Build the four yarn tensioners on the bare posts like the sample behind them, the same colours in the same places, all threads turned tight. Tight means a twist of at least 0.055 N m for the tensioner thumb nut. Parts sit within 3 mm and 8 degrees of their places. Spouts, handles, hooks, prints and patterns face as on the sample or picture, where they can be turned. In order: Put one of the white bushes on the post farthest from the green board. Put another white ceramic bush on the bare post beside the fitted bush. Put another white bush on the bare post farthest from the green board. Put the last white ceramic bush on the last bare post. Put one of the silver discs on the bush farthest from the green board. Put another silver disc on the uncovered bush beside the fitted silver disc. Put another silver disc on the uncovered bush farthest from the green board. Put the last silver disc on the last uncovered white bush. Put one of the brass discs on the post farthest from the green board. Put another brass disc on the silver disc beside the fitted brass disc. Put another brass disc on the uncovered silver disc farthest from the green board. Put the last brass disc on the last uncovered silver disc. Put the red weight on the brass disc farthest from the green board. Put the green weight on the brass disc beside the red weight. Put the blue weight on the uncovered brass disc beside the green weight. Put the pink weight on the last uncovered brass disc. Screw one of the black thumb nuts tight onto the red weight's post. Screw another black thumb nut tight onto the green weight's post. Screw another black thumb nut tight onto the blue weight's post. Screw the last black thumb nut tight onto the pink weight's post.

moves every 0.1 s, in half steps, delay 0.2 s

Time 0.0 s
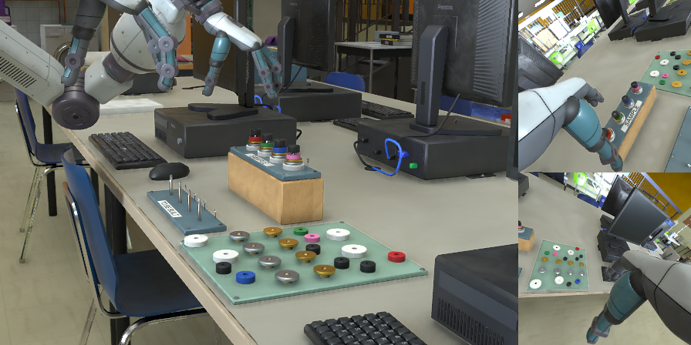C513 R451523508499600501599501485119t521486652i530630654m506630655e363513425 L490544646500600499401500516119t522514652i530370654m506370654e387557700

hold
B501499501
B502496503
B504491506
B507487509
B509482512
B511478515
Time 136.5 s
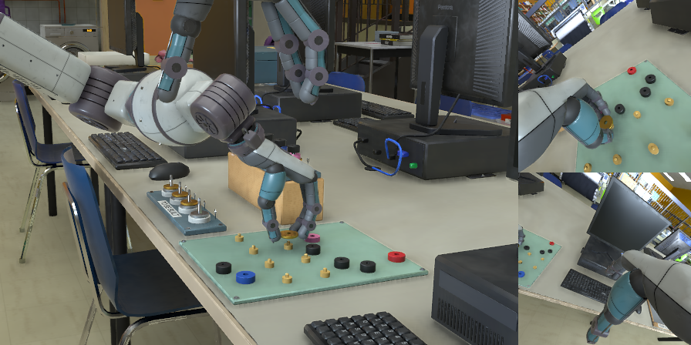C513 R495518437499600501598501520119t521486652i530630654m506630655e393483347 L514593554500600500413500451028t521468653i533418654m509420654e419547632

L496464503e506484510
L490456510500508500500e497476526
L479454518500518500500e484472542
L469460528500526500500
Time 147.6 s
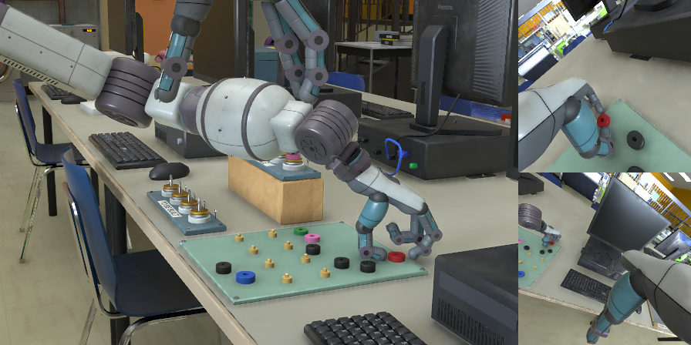C513 R495518437499600501598501520119t521486652i530630654m506630655e393483347 L560602541504600500401504490020t524470633i525414635m508446593e438541607

hold
Li500501500
Lt500496500i500504500
Li500505500
Lt500496500i501505500
Li501505500
Lt500498500i501504500
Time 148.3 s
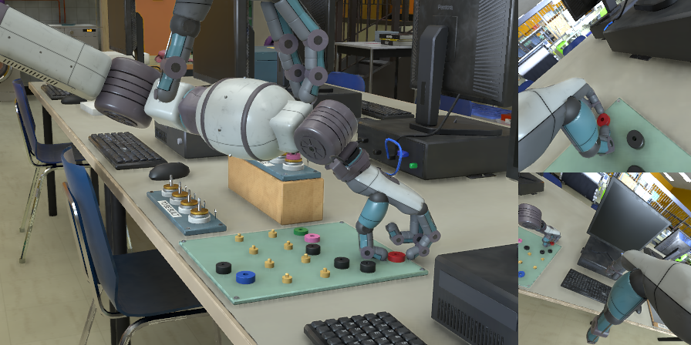C513 R495518437499600501598501520119t521486652i530630654m506630655e393483347 L559603541504600500401504490014t524467633i526418635m508446593e438541607

Lt500501500i500501500m500500499
Lt500499499i500502499m500500496
hold
L500502500t500496499i500503499m500500496
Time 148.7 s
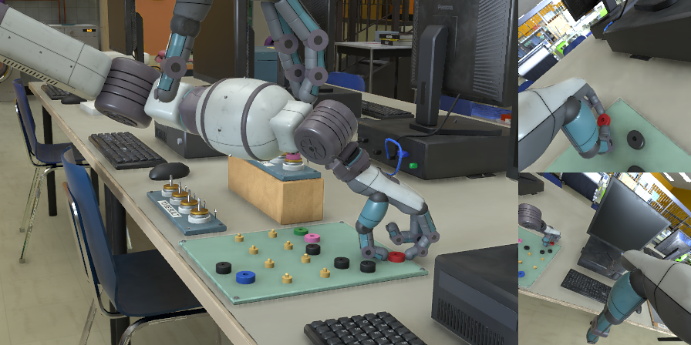C513 R495518437499600501598501520119t521486652i530630654m506630655e393483347 L560603541504600500401504490014t524467633i526420635m508446593e438541607

L500500500m500500496
L500494500m500500496
L500490500
L502484501i501504499m500500496
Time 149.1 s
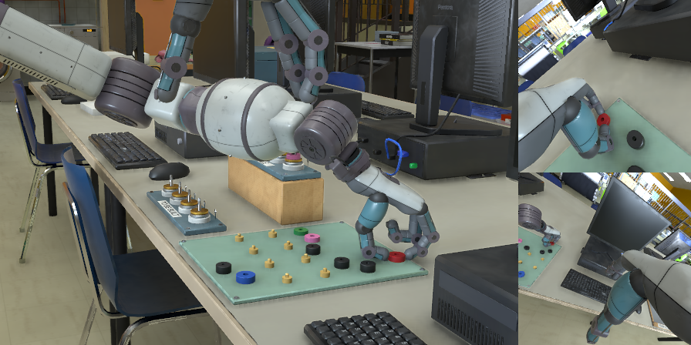C513 R495518437499600501598501520119t521486652i530630654m506630655e393483347 L559602541504600500401504490012t524465633i526420635m508446586e438541607

L500480500e505486507
L500482500m500500496
hold
Lm500499497
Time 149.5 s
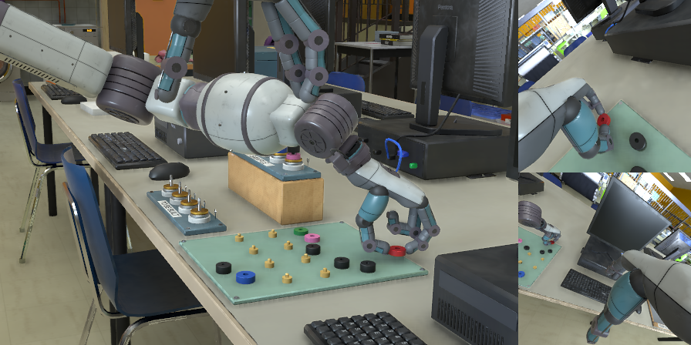C513 R495518437499600501598501520119t521486652i530630654m506630655e393483347 L560599541504600500401504490012t524465633i526420635m509446583e438540608

hold
hold
L500488500
L500474500
L494454503
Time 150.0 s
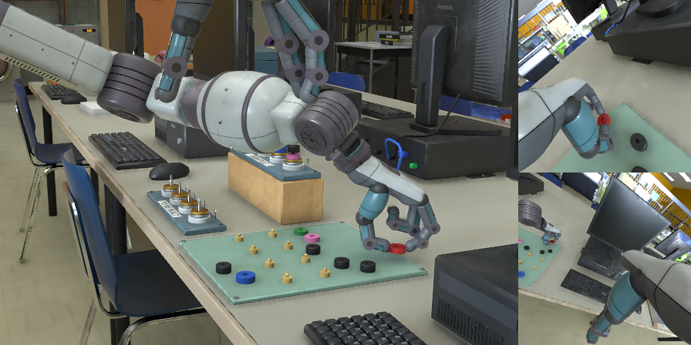C513 R495518437499600501598501520119t521486652i530630654m506630655e393483347 L560599541504600500401504490012t524465633i526420635m509445579e438539609

L482442508
L454444525500498500500
L424458543e460494581
L404478555499498502500e446500596
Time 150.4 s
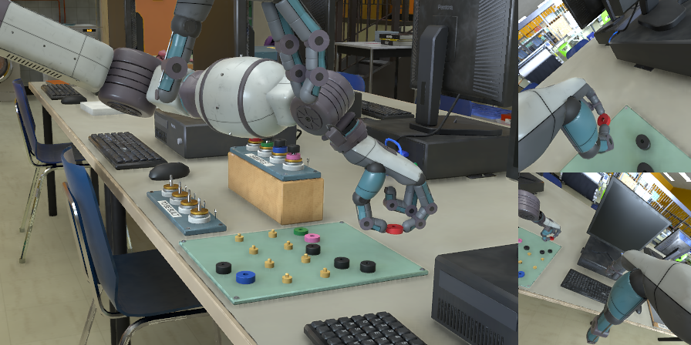C513 R495518437499600501598501520119t521486652i530630654m506630655e393483347 L555587543504600501401504490012t524465633i526420635m509445579e437536615

L399490559e436506593
L398500558e430510587
L399500556501498503500e430504583
L398502558e426502581
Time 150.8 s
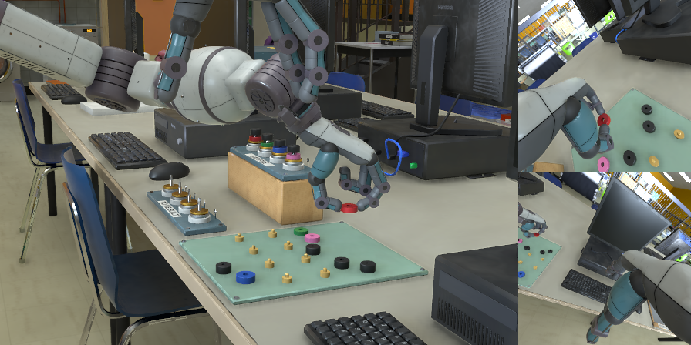C513 R495518437499600501598501520119t521486652i530630654m506630655e393483347 L538584553505600500401505489012t524465633i526420635m509445579e428537630

L398500561e421498578
L401500565e418492576
L404500568499498502500e416486575
L408500573e412482573
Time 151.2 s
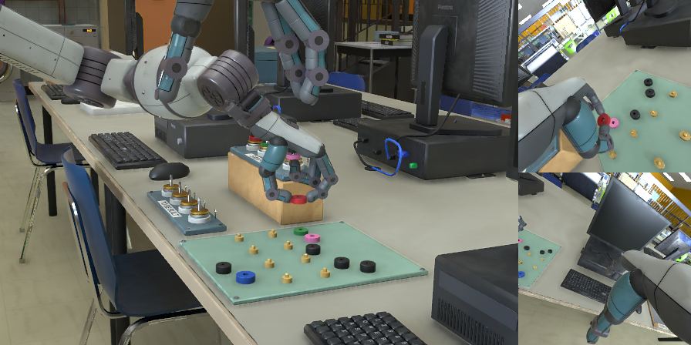C513 R495518437499600501598501520119t521486652i530630654m506630655e393483347 L516584566505600501401505488012t524465633i526420635m509445579e412538647

L410500576e407476570
L414500578499498502500t501498499e405468566
L415500581
L419500586
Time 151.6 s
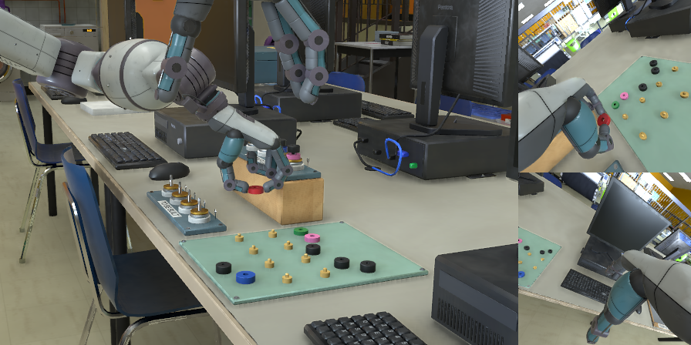C513 R495518437499600501598501520119t521486652i530630654m506630655e393484347 L498583581505600501401505487012t524465633i526420635m509445579e393534662

L423500590501498503500
L429498593
L430498594e396434544
L432498595499498502500e397426539
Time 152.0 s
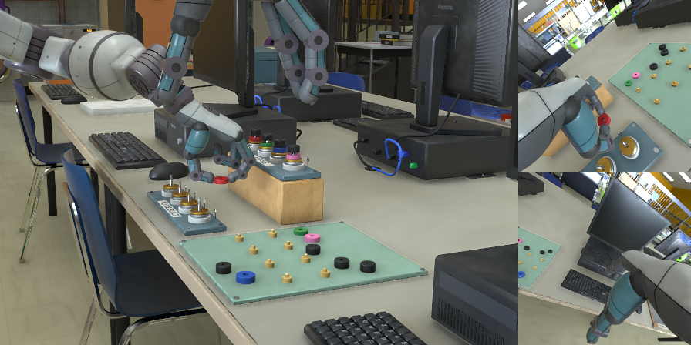C513 R495518437499600501598501520119t521486652i530630654m506630655e393483347 L479583601504600501401504486013t525465633i526420635m509445579e366523677

L434498596e399424531
L436500597e401424523
L437498595e405420516
L442498585499498502500
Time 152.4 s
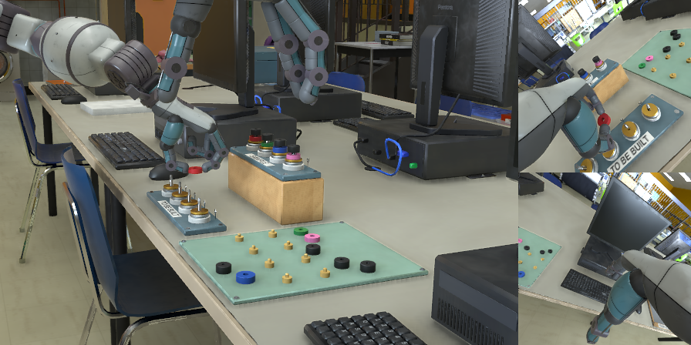C513 R495518437499600501598501520119t521486652i530630654m506630655e393484347 L465583622504600501401504485013t525465633i526420635m509445579e344507684

L455498571
L468500551
L479500534
L487500520
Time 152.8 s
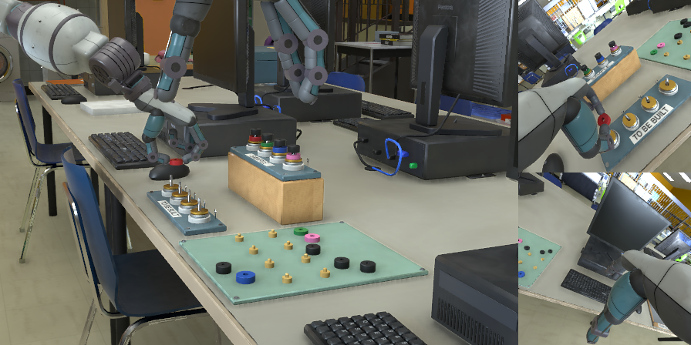C513 R495518437499600501598501520119t521486652i530630654m506630655e393483347 L456583636504600501401504484013t525465633i526420635m509445579e332497686

L494500511
hold
hold
hold
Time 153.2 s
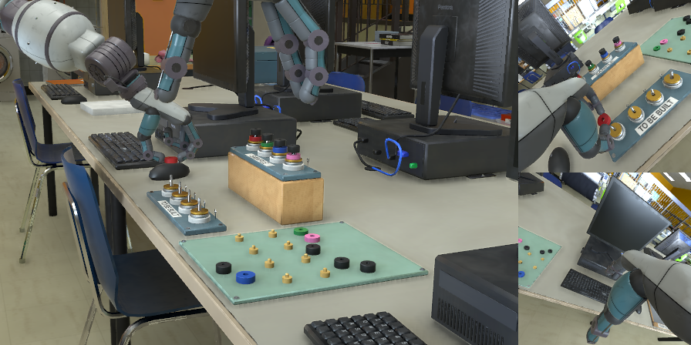C513 R495518437499600501598501520119t521486652i530630654m506630655e393483347 L453583640503600500401503484013t525465633i526420635m509445579e327492685

L499508502
L499516502
L499522502
L499522502
L497520501
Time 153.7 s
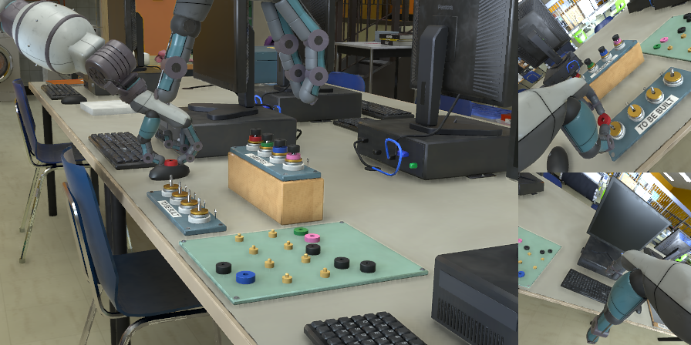C513 R495518437499600501598501520119t521486652i530630654m506630655e393483347 L453586640503600500401503484013t525465633i526420635m509445579e328493685

L498516499
L500516500
L500518500
L500524500
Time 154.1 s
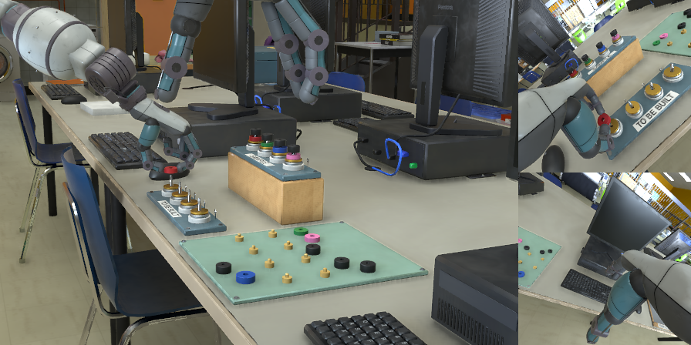C513 R495518437499600501598501520119t521486652i530630654m506630655e393483347 L453589640503600500401503484013t525465633i526420635m509445579e328494685

L500528500
L500526500
L500518500
L500510500
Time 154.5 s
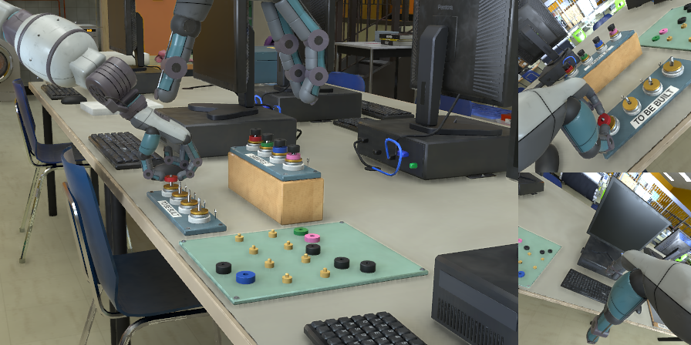C513 R495518437499600501598501520119t521486652i530630654m506630655e393483347 L453594640503600500401503484013t525465633i526420635m509445579e329496685

hold
hold
hold
L500498500t500499500i500502499
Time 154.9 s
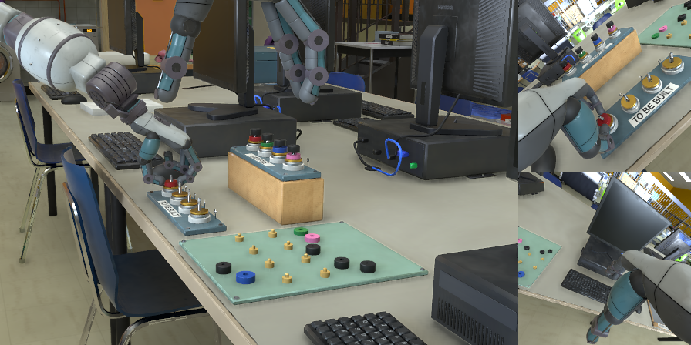C513 R495518437499600501598501520119t521486652i530630654m506630655e393483347 L453596640503600500401503484013t525465633i526420635m509445579e330498685

Lt499500500i500501500
L500496500t500501500i500499500
L500494500
L500486500t500501500i500499500
L500476500t500502500i500499500
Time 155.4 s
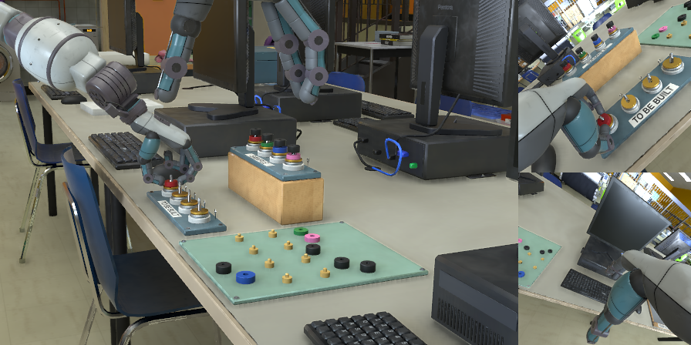C513 R495518437499600501598501520119t521486652i530630654m506630655e393483347 L453596640503600500401503484014t525466633i526419636m509445579e330498685

L500458500t500503500i500497500
L504444493t500502500m500501505
L517444464m500502509
L533456431i499499499m500502509
